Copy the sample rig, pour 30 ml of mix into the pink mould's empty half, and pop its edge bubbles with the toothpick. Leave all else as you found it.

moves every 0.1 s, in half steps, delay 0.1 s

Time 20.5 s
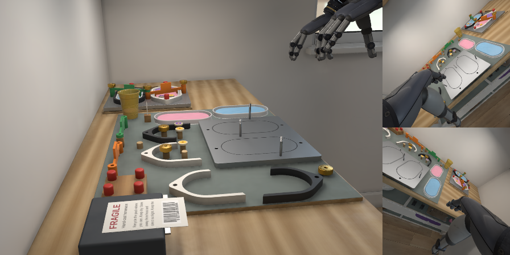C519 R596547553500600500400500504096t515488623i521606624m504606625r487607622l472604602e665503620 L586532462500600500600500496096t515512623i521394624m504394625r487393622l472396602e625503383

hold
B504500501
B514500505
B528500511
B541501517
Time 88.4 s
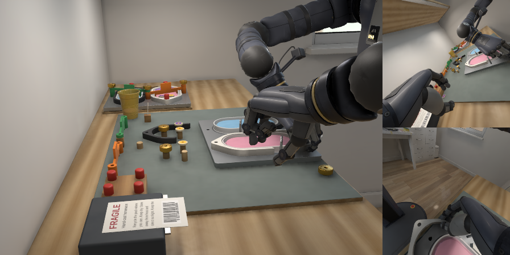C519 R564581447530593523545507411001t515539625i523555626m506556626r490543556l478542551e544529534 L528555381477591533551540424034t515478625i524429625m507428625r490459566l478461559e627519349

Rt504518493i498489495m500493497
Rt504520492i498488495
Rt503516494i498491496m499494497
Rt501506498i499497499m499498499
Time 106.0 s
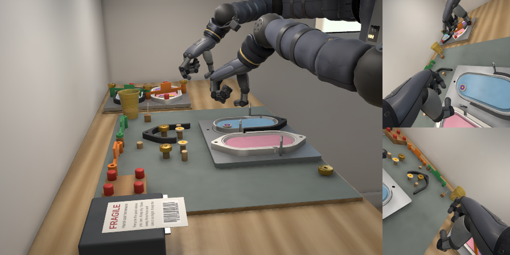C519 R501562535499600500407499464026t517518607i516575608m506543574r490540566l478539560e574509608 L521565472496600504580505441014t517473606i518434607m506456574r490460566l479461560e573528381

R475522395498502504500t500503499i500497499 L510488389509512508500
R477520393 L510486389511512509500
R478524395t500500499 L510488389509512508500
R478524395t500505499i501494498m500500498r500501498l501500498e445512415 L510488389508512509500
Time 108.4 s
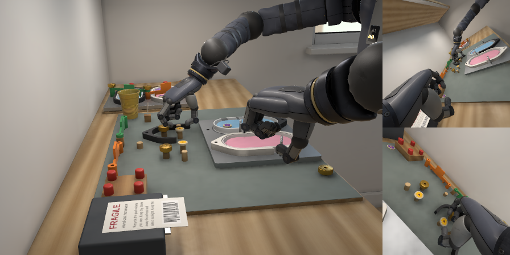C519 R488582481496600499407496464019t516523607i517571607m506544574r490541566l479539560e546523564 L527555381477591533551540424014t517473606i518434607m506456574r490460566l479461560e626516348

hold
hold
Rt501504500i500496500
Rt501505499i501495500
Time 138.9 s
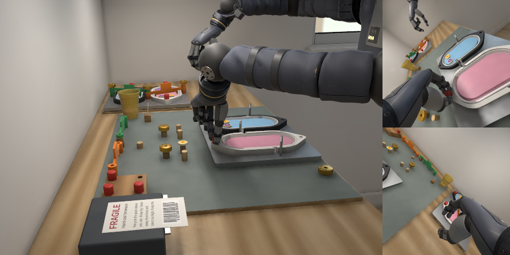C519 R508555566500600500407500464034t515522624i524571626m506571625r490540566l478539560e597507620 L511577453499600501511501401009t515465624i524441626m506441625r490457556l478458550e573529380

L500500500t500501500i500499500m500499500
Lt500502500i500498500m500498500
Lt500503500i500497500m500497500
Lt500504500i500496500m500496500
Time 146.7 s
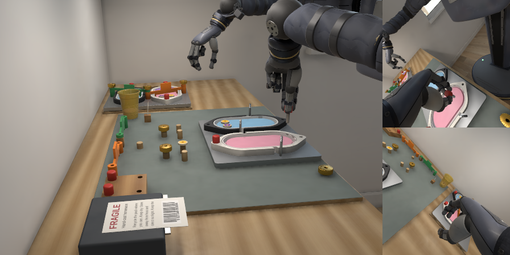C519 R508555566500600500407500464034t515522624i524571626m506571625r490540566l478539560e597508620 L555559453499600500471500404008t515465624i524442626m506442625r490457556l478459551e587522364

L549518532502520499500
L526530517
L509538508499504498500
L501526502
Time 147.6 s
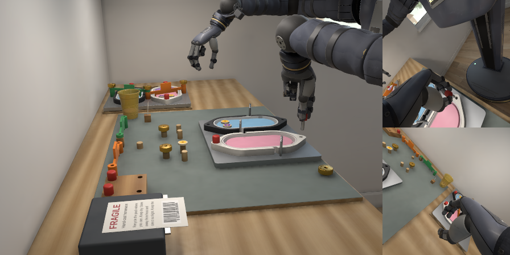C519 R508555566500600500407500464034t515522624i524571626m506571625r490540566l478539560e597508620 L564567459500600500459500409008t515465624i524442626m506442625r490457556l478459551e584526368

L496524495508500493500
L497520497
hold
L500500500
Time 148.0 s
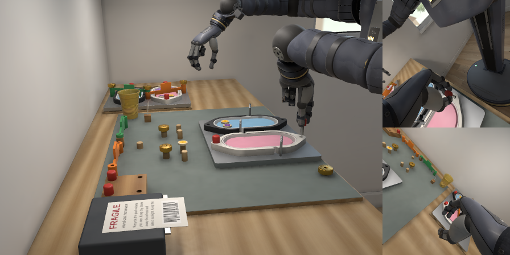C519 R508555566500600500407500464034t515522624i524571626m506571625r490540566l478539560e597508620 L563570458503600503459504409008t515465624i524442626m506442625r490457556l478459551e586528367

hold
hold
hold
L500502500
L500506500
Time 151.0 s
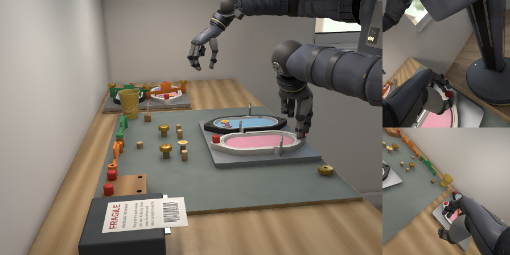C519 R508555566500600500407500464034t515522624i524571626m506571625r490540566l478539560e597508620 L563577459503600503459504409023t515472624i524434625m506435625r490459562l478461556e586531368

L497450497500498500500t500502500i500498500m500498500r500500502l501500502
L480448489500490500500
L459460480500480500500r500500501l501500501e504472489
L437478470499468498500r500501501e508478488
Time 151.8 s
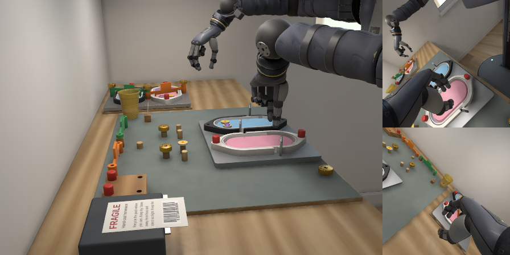C519 R508555566500600500407500464034t515522624i524571626m506571625r490540566l478539560e597507620 L543566449503600504494504400026t515474624i524432625m506433625r490460566l479461559e588524365

L405500455498452501500
L404500453497452500500e490486504
L403500455497452500500
L403500455498452501500
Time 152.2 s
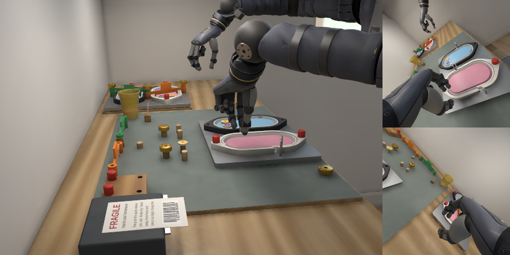C519 R508555566500600500407500464034t515522624i524571626m506571625r490540566l478539560e597507620 L522566439502600503530502405026t515474624i524432625m506433625r490460566l479461559e587523365

L404500456497452503500
L404500456497450503500
L404500456498450501500
L404500456498452501500
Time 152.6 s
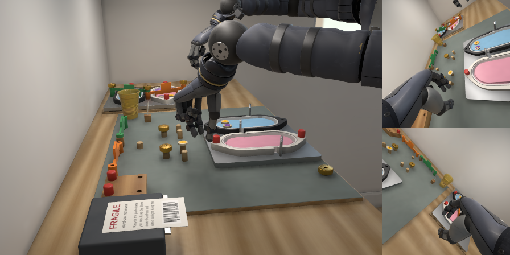C519 R508555566500600500407500464034t515522624i524571626m506571625r490540566l478539560e597507620 L501566430501600502562501422026t515474624i524432625m506433625r490460566l479461559e582522368

L404500456498452501500e462484533
L404500456497452500500
L404500456496452501500
L404500456497452503500
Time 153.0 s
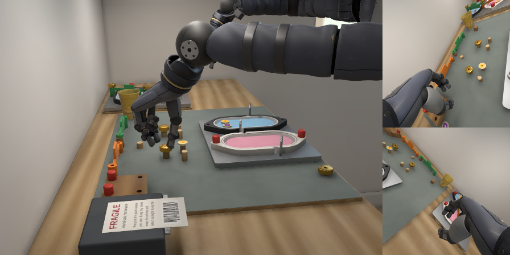C519 R508554566500600500407500464034t515522624i524571626m506571625r490540566l478539560e597507620 L480566420501600502586500448026t515474624i524432625m506433625r490460566l479461559e574519375

L408500458497452503500
L422502465497458500500
L439508476497466500500
L461520486497480503500
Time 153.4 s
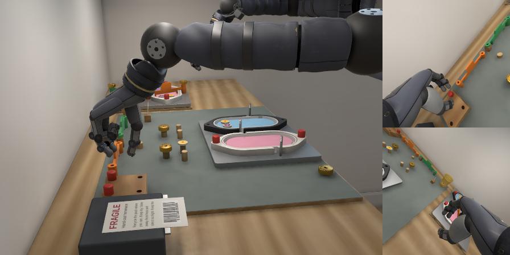C519 R508555566500600500407500464034t515522624i524571626m506571625r490540566l478539560e597507620 L462567411501600501598499479026t515474624i524432625m506433625r490460566l479461559e564517389

L481532493
L495524497
hold
L500500500
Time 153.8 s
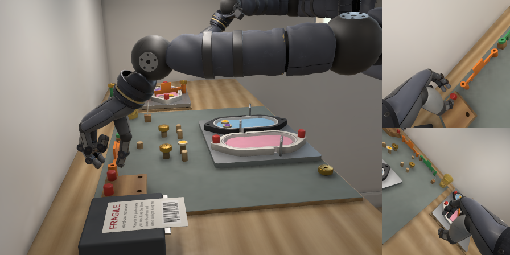C519 R508555566500600500407500464034t515522624i524571626m506571625r490540566l478539560e597507620 L458571410500600500599500485026t515474624i524432625m506433625r490460566l479461559e561519397

hold
hold
hold
hold
L503514500
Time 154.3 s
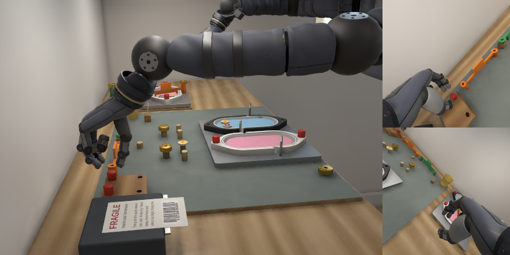C519 R508555566500600500407500464034t515522624i524571626m506571625r490540566l478539560e597507620 L458572410500600500599500485026t515474624i524432625m506433625r490460566l479461559e561519397

L503528500
L503534500
L501530502
L501516502
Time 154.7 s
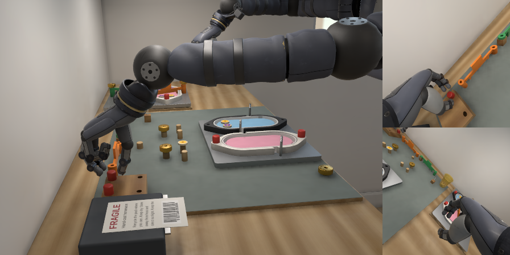C519 R508555566500600500407500464034t515522624i524571626m506571625r490540566l478539560e597507620 L458576410500600500599500485026t515474624i524432625m506433625r490460566l479461559e561521397

hold
L500502500t501496500i500503500m500504500
Lt501495500i500504500m500505500
Li500504500m500505500
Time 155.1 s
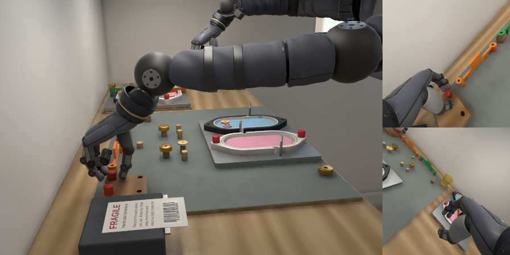C519 R508555566500600500407500464034t515522624i524571626m506571625r490540566l478539560e597507620 L459578410500600500599500485026t515474624i524433625m506433625r490460566l479461559e561522398

Lt500495500i500504500m500505500
Lt500496500i500504500m500505500
Lt500495500i500504500m500505500
Lt500495500i500504500m500506500
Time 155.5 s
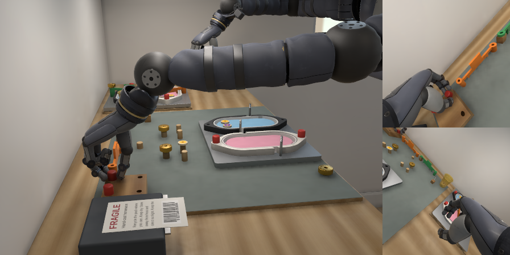C519 R508555566500600500407500464034t515522624i524571626m506571625r490540566l478539560e597507620 L459578410500600500599500485015t515469625i524438625m506440626r490460566l479461559e561522398

Lt500498499i500504500m500500499
Lt500499499i499505500
Lt500493498i499502499m500504498
Lt501484496i498504498m500509497r500499498l500500498
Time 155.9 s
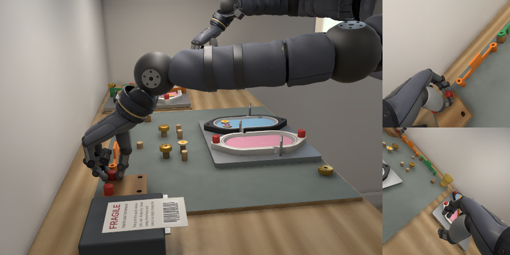C519 R508555566500600500407500464034t515522624i524571626m506571625r490540566l478539560e597507620 L458578410500600500599500485012t515468625i524442626m506441625r490460566l479461559e561522398

Lt503477493i498508497m499512496r500500497
Lt503476491i498510496m499512495r500500497l501500497
Lr500500497
Lt502478492m500512494r500500497l501500498
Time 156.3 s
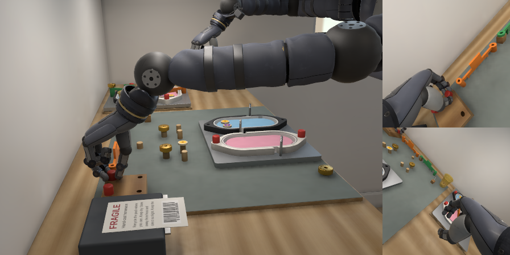C519 R508555566500600500407500464034t515522624i524571626m506571625r490540566l478539560e597507620 L459578410500600500599500484009t515466624i524442625m506443626r490460563l479461557e561522398

Lr500500497l500500498
hold
L500498500r500500497l500500498
L500474500
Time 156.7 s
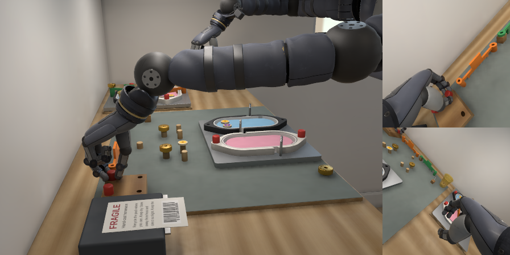C519 R508555566500600500407500464034t515522624i524571626m506571625r490540566l478539560e597507620 L458578410500600500599500485009t515465624i524442625m506443626r490460560l479461554e561522398

L501450502r500499498l500499498
L506440510500502500500e506468479
L515450521500504500500t501482494i498509497m500511495r499499499l500499499e511472472
L527470540502508499500r499499499l500499499e514484470
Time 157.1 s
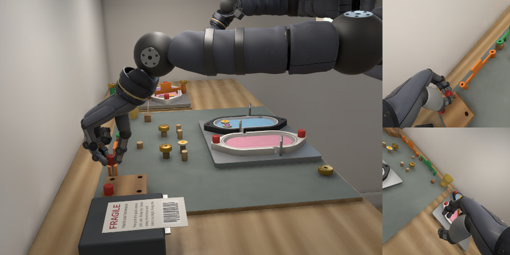C519 R508555566500600500407500464034t515522624i524571626m506571625r490540566l478539560e597507620 L459569411500600500599500484009t515465624i524442625m506443626r490459558l479460552e561518395

L538490557502512499500t500485495i499507497m499509496
L547498573500514500500r500499499l500499499
L555500585500516500500t501482494i498508497m499510495r500499499
L559500592502518499500t501480493i498509497m500511495r500498499
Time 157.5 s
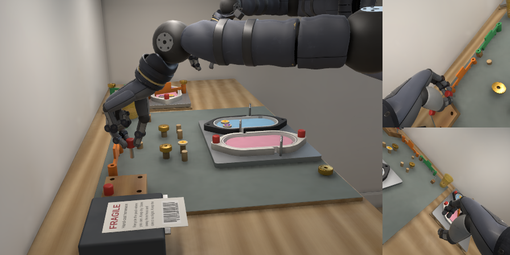C519 R508555566500600500407500464034t515522624i524571626m506571625r490540566l478539560e597507620 L468566425500600500597500475009t515466625i524442625m506443626r490458557l478458551e565516388

L559500592502518499500t502478492i498510497m500512494
L559500592500518500500e500496497
L557500591500518500500
L557500591502518499500i497510496
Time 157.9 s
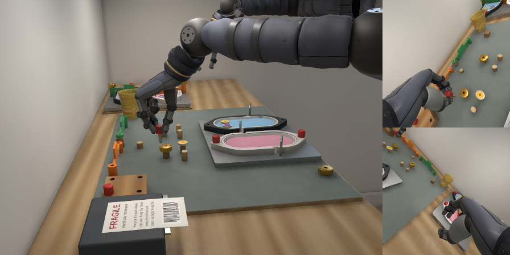C519 R508555566500600500407500464034t515522624i524571626m506571625r490540566l478539560e597507620 L481566445500600500593500462009t515466625i525442625m507442626r490457556l478458551e566517385

L559500589502518499500
L560500591502518499500
L559500592500518500500
L557502591500518500500e482500531
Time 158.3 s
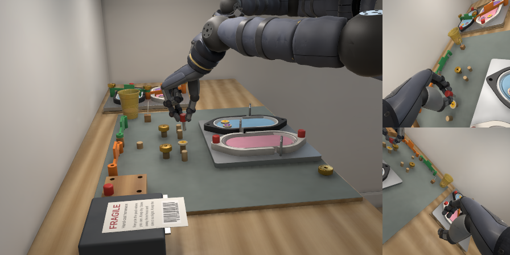C519 R508555566500600500407500464034t515522624i524571626m506571625r490540566l478539560e597507620 L494566464500600501587500450009t515466625i524442625m507442626r490457556l478458551e565518388

L556500589502518499500e480498535
L551498580502516499500e483500533
L543500566500514500500e485500532
L528500542500510500500
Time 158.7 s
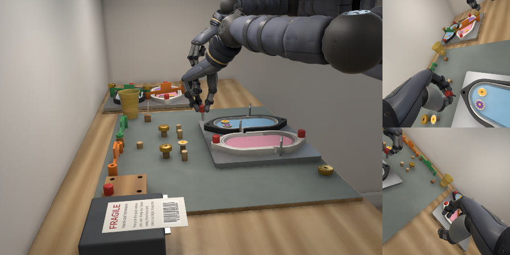C519 R508555566500600500407500464034t515522624i524571626m506571625r490540566l478539560e597507620 L505566482500600500580500440009t515466625i524442625m507442626r490457556l478458551e562518394

L513500521
hold
L501500502
hold
hold
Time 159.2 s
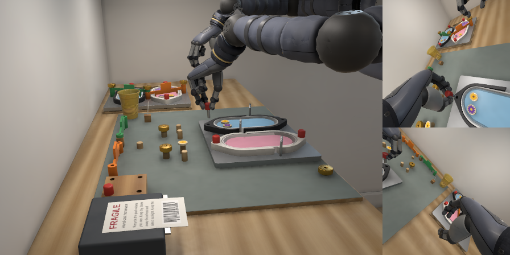C519 R508555566500600500407500464034t515522624i524571626m506571625r490540566l478539560e597507620 L508567487500600500578500437009t515466625i524442625m507442626r490457556l478458551e560518397

hold
L500514500495500504500
L501526502492500509500
L501520502
hold
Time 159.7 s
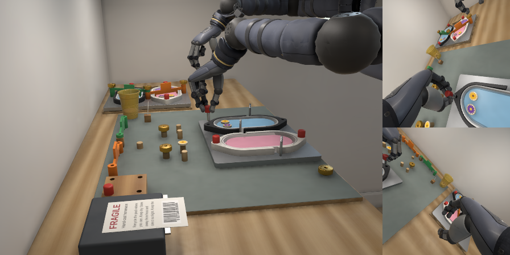C519 R508555566500600500407500464034t515522624i524571626m506571625r490540566l478539560e597507620 L508569487497600498578501437009t515466625i524442625m507442626r490457556l478458551e560519398

hold
hold
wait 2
L500504500
L502508499
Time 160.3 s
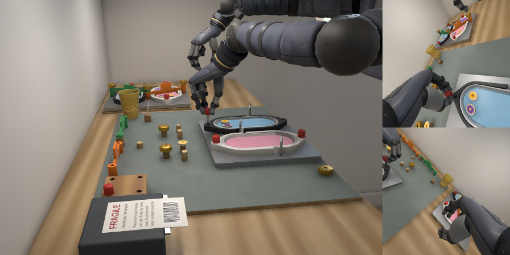C519 R508555566500600500407500464034t515522624i524571626m506571625r490540566l478539560e597507620 L508570487496600497578501437009t515466625i524442625m507442626r490457556l478458551e560519398

L503512500
L500512500498500501500
L498512501
L498510501
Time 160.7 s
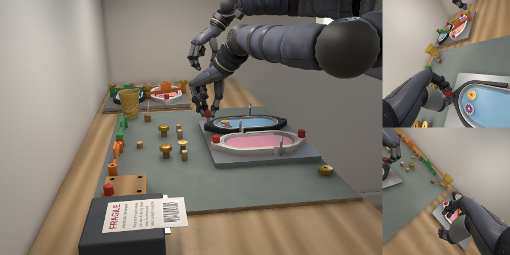C519 R508555566500600500407500464034t515522624i524571626m506571625r490540566l478539560e597507620 L508572487496600497578501437009t515466625i524442625m507442626r490457556l478458551e560521398

L500510500
L500512500
L500512500
L500510500
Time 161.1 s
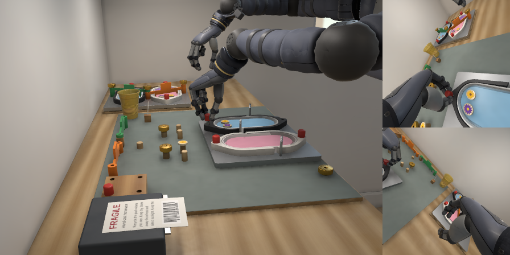C519 R508555566500600500407500464034t515522624i524571626m506571625r490540566l478539560e597507620 L508575487496600496578501437009t515466625i524442625m507442626r490457556l478458551e560522399

L500510500
L500510500
L502508499
hold
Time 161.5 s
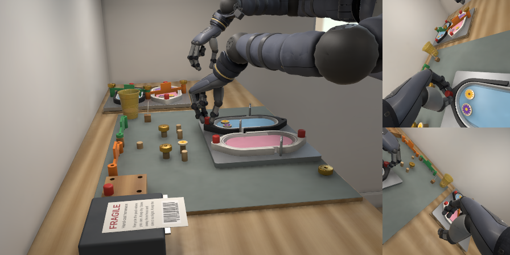C519 R508555566500600500407500464034t515522624i524571626m506571625r490540566l478539560e597507620 L507577487496600496578501437009t515466625i524442625m507442626r490457556l478458551e560523399

Lt501479492
hold
Lt500484494i499508497m499510495
L500500500t500495498i500503499m500503498
Lt500501500i500499500m500499500
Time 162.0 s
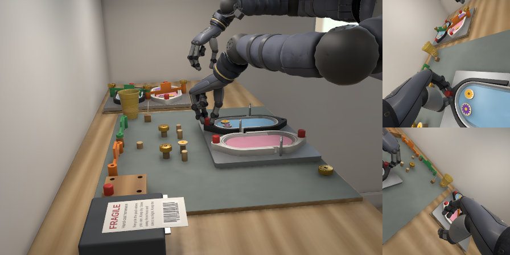C519 R508555566500600500407500464034t515522624i524571626m506571625r490540566l478539560e597507620 L508577487496600496578501437009t515466624i525442625m507442626r490457556l478458551e561523399

Lt500502500i499497500m500498500
Lt500503500i499496500m500497500
Lt500504500i500496500m500496500
L500498500t500506500i500495500m500493499r500502503l501502502
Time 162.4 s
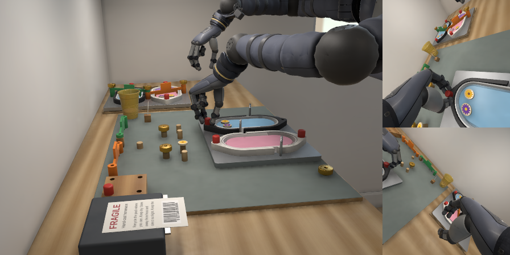C519 R508555566500600500407500464034t515522624i524571626m506571625r490540566l478539560e597507620 L508577487496600496578501437015t515469624i524438625m507439626r490457556l478458551e561523399

Li500497500m500495499r500503504l500501503
Lt500502500m500498500r500501504l501502506
Lt500499500r500501507l500500504
Ll500500502
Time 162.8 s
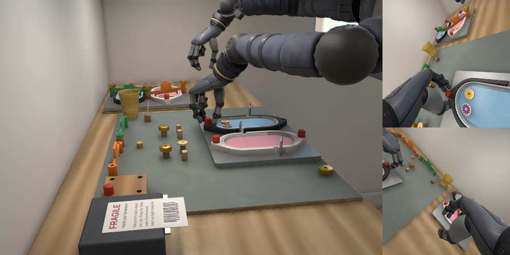C519 R508555566500600500407500464034t515522624i524571626m506571625r490540566l478539560e597507620 L508577487496600496578501437024t515473624i524434625m507434626r490459560l479460555e561523399

L500496497m499500500l500500502
L498476494r500500502
L494458487t500501500i500498500m500498499
L483464468500494500500l500500501
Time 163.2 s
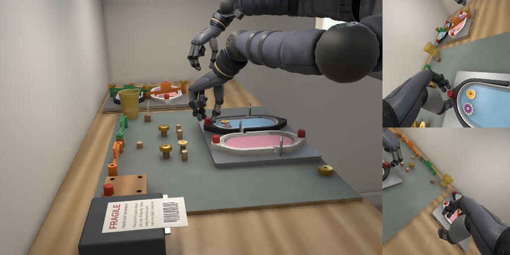C519 R508555566500600500407500464034t515522624i524571626m506571625r490540566l478539560e597507620 L507574486496600496578501437023t515472624i524434625m506434626r490460566l478460558e561522399

L471480445502490499500m500499500e511482470
L460494423502486499500t500501500e515488463
L454498410502486499500e520494459
L453500406502484499500l501501501e521496460
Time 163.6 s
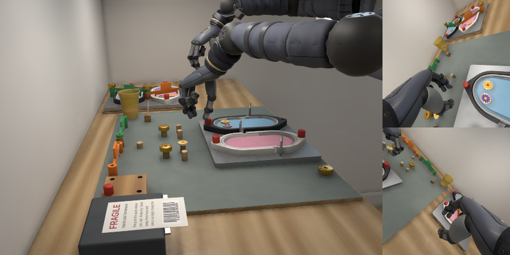C519 R508555566500600500407500464034t515522624i524571626m506571625r490540566l478539560e597507620 L500570473496600497583501444026t515473624i524433625m506433625r490460566l478460559e563519393

L453500406502484499500
L451500407502484499500
L450500406500484500500
L450500406500486500500
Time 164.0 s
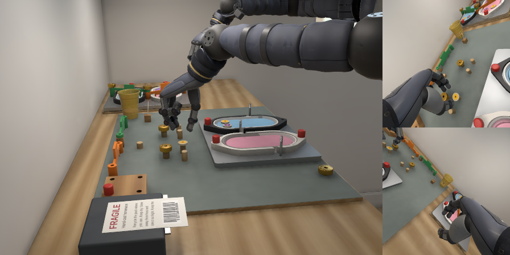C519 R508555566500600500407500464034t515522624i524571626m506571625r490540566l478539560e597507620 L490570453498600498589501454026t515474624i524433625m506433625r490460566l479461560e567518385

L451500407502486499500
L453500406502484499500e508494488
L454500407500484500500e502492493
L451498407501484502500
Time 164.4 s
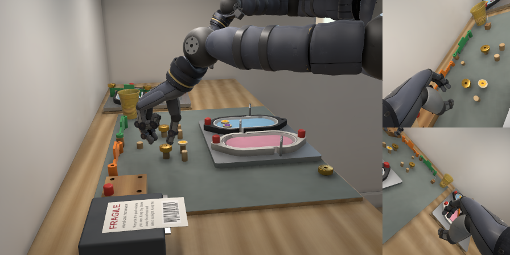C519 R508555566500600500407500464034t515522624i524571626m506571625r490540566l478539560e597507620 L479570432499600498593500464026t515474624i524433625m506433625r490460566l479461560e569518381

L451500407503484500500
L453500406502484499500
L453500409500486500500
L455500414500486500500
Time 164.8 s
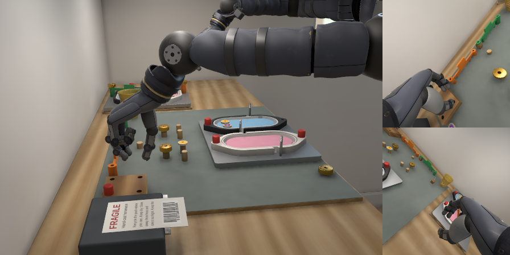C519 R508555566500600500407500464034t515522624i524571626m506571625r490540566l478539560e597508620 L469570412500600500597500475026t515474624i524433625m506433625r490460566l479461560e569518382

L460502423500486500500
L470504441500490500500
L479506460500494500500
L489506481498496501500
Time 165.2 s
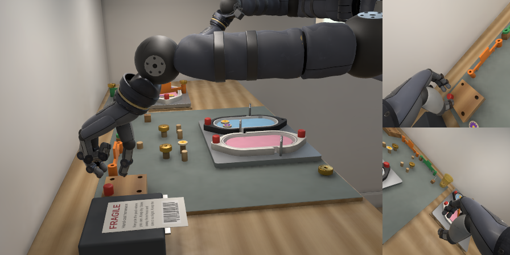C519 R508555566500600500407500464034t515522624i524571626m506571625r490540566l478539560e597508620 L461571398501600501599500483026t515474624i524433625m506433625r490460566l479461560e564518389

L496502493
hold
hold
hold
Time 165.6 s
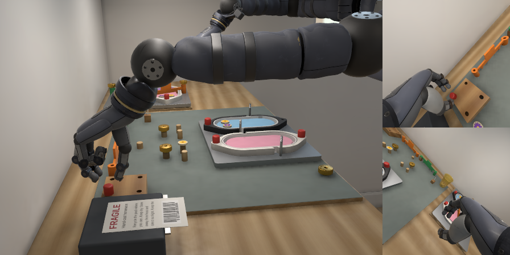C519 R508555566500600500407500464034t515522624i524571626m506571625r490540566l478539560e597508620 L460571396500600500599500485026t515474624i524433625m506433625r490460566l479461560e563519392

L500514500
L500530500
L502534499
L500528497
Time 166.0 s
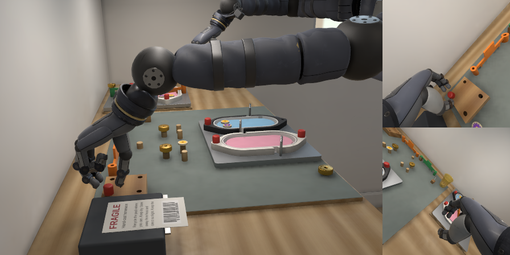C519 R508555566500600500407500464034t515522624i524571626m506571625r490540566l478539560e597508620 L460575396500600500599500485026t515474624i524433625m506433625r490460566l479461560e563520393

L500516500
hold
hold
L500502500t500496500i500504500m500504500
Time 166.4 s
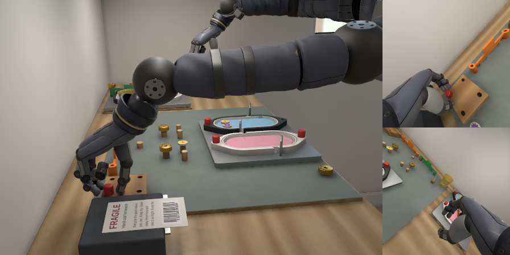C519 R508555566500600500407500464034t515522624i524571626m506571625r490540566l478539560e597508620 L460578396500600500599500485026t515474624i524433625m506433625r490460566l479461560e563522394

Lt500495500i500505500m500505500
Lt500494500i500505500m500505500
Lt500495500i500505500m500505500
Lt500495500i500505500m500505500
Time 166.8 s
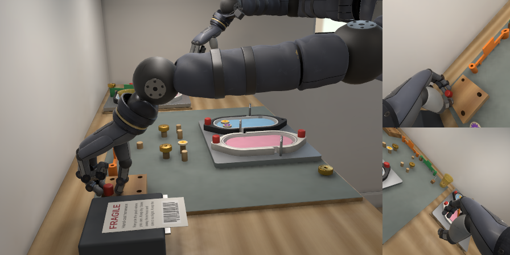C519 R508555566500600500407500464034t515522624i524571626m506571625r490540566l478539560e597508620 L460578396500600500599500485017t515470625i524438625m506438625r490460566l479461560e563522394

Lt500494500i500505500m500505500
Lt500494500i499501500m500503500
Lt501494498i499502499m500502499
Lt501486495i498506498m500506497r500500498l500499498
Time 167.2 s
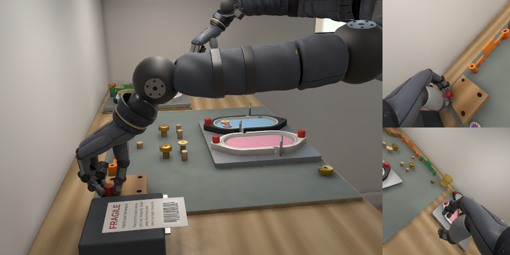C519 R508555566500600500407500464034t515522624i524571626m506571625r490540566l478539560e597508620 L460578396500600500599500485012t515467626i524440626m506441626r490460566l479461560e563522394

Lt502479492i498511496m499510495r500500497l501500497
Lt502478492i498512496m499511495r500500497l501500497
Lr500500497l501500497
Lm500510495r500500497
